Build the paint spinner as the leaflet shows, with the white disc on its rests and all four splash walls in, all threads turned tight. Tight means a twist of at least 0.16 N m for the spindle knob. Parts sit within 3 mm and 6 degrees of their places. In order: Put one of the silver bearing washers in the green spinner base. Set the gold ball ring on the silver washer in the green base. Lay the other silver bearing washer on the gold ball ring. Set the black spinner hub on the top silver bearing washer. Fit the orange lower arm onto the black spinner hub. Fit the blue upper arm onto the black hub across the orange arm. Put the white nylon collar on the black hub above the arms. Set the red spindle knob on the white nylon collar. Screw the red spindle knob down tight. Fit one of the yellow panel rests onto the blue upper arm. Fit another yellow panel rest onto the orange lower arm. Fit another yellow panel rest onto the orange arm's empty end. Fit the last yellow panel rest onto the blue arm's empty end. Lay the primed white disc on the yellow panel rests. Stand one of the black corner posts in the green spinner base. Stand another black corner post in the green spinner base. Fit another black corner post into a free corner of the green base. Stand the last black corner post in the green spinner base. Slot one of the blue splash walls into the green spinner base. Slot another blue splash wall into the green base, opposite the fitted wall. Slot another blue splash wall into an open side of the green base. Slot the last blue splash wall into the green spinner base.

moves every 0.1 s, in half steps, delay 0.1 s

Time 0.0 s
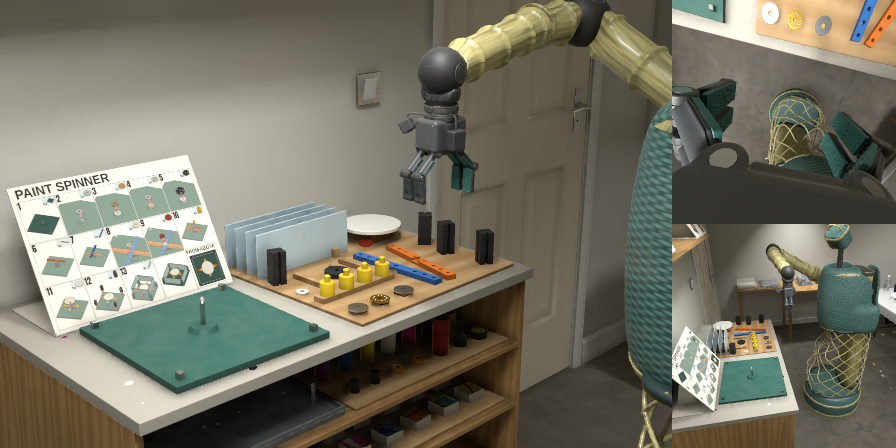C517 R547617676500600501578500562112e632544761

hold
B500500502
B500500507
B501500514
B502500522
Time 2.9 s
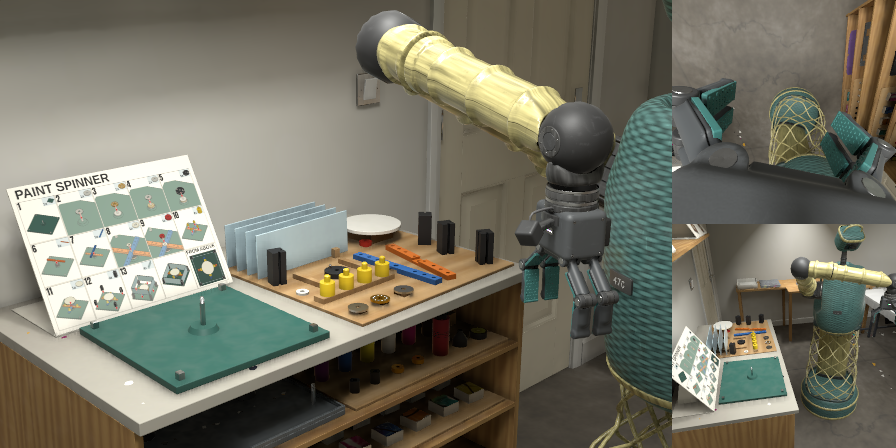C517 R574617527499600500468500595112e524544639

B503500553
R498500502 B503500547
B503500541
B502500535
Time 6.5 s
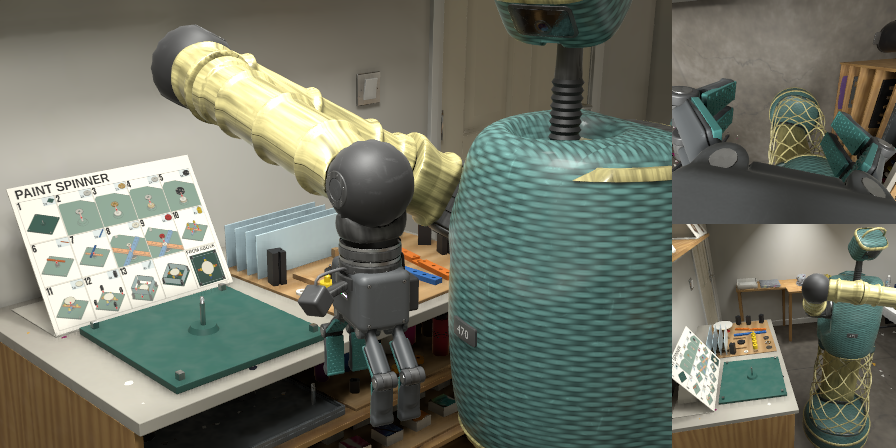C517 R506617479499600500464500593112e451544583

R500498502 B504500434
B504500429
B504500425
B505500422
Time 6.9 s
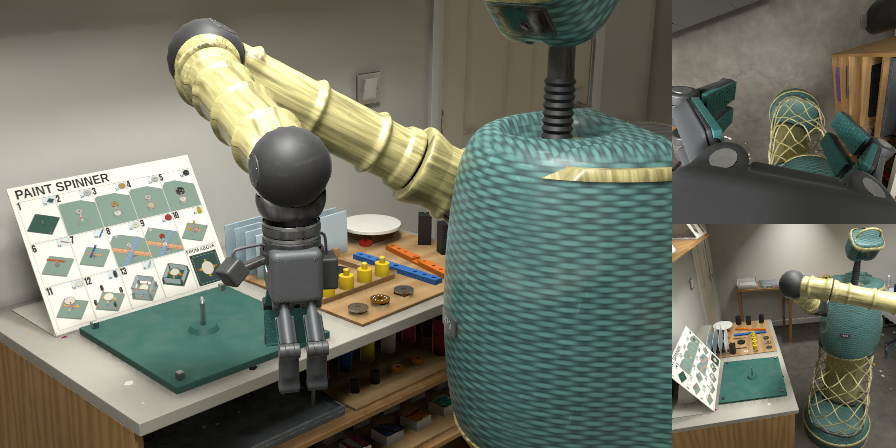C517 R485617499499600500484500599112e452544610

B505500420
B505500417
B505500416
B505500415
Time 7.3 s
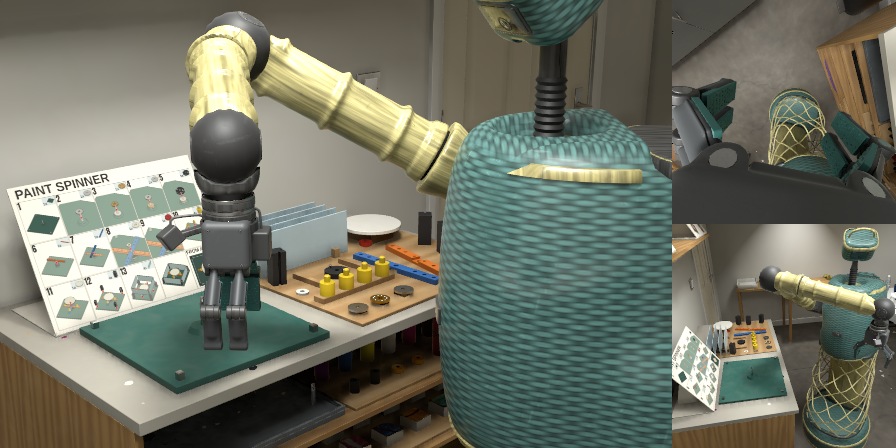C517 R466617527499600500508500600112e460545642

B505500415
R500500500 B505500414
B505499416
B505499417
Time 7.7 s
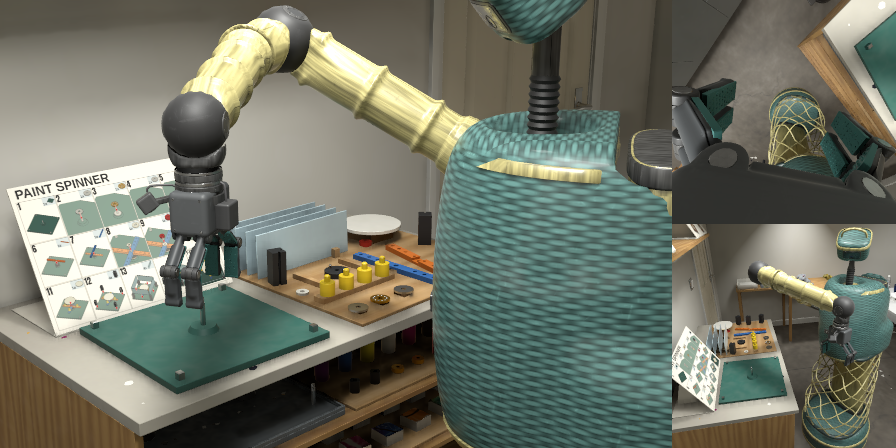C517 R453617560499600500533500594112e477545673

B504499420
B504499423
B504499426
B504499430
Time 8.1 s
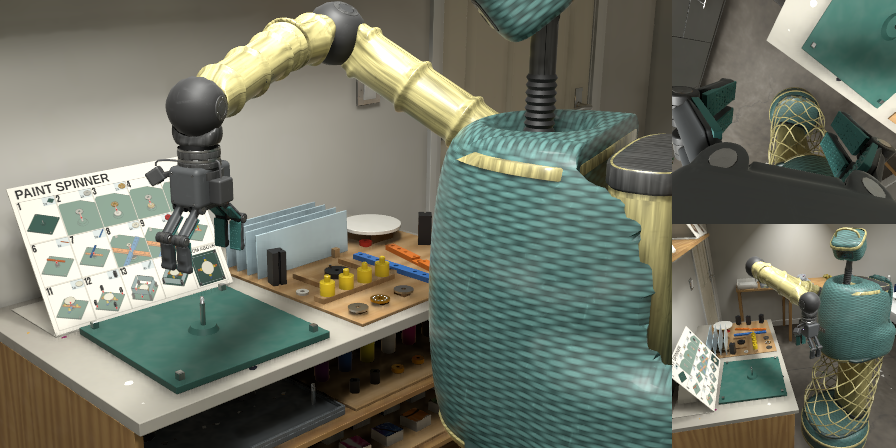C517 R450617593499600500555500584112e500545698

B504500434
B504500439
B503500444
R500500498 B503500450
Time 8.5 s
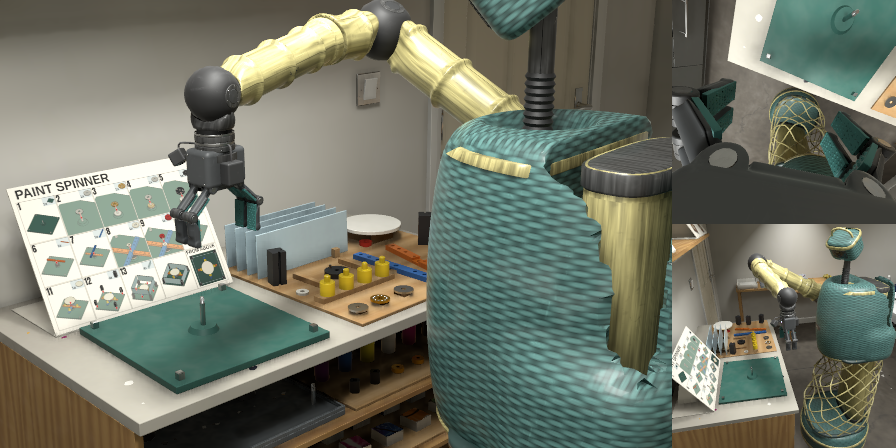C517 R453617620500600500570500572112e523545714

B503500457
B502500463
R498500498 B501500470
R500498496 B501500477
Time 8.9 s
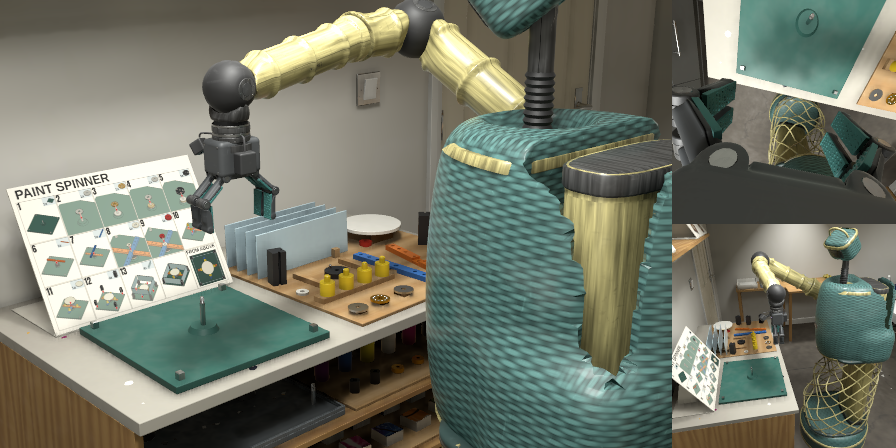C517 R457617637500600500578500562112e540545721

B501500484
B501500491
hold
R500500498
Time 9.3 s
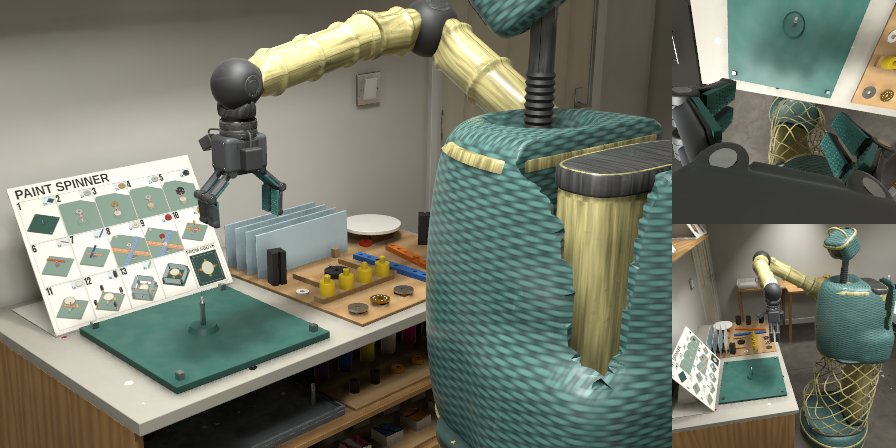C517 R459617642500600501581500559112e547544723

hold
hold
hold
R511496511500500500460
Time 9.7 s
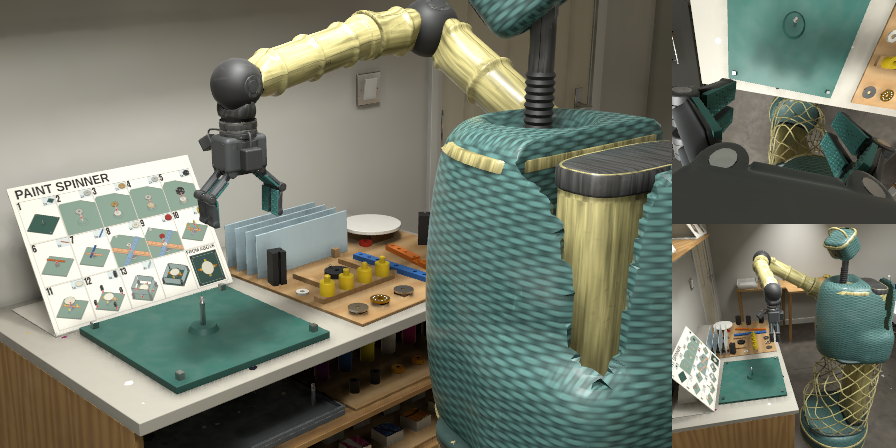C517 R459617642500600501581500559112e547544723

R525492523500498500460
R543504541500498500460
R557520557500498500469
R571536570500496500500
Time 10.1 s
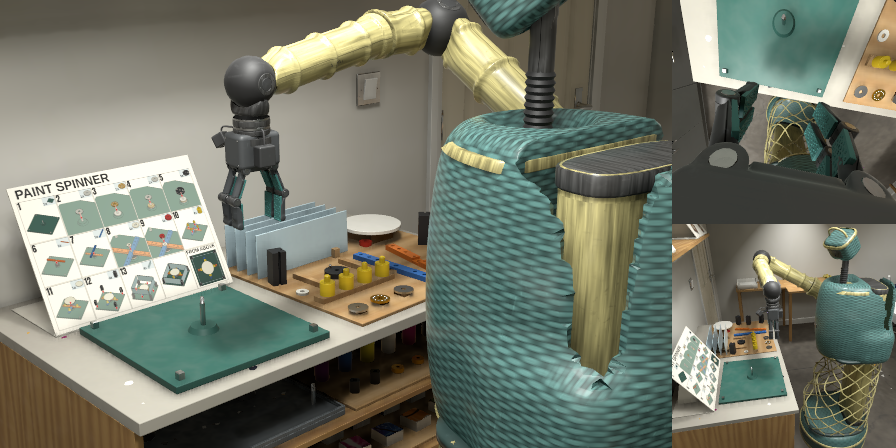C517 R466617648499600501580500560064e552545728

R578544575
R580548579500496498500
R580550577500496498500
R580552577500496498500
